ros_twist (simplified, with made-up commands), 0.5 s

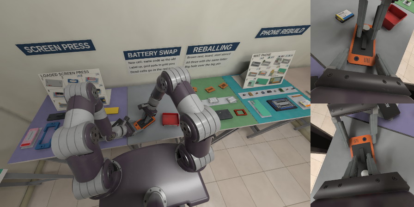R 367 -16 48, -22 44 -87, 89 46 1, 28. L 339 42 23, 35 -68 -64, -89 -45 -1, 77. Base. Camera 13 -15 730, 57 -12 -81, -21 -98 0

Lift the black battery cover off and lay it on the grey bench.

right_twist: {linear: {x: -0.001, y: 0.004, z: -0.020}, angular: {x: 0.06, y: 0.03, z: 0.00}}
right_gripper: {position: 0.028}
left_twist: {linear: {x: 0.000, y: 0.000, z: 0.000}, angular: {x: 0.00, y: 0.00, z: 0.00}}
left_gripper: {position: 0.067}
cmd_vel: {linear: {x: 0.000, y: 0.000}, angular: {z: 0.000}}
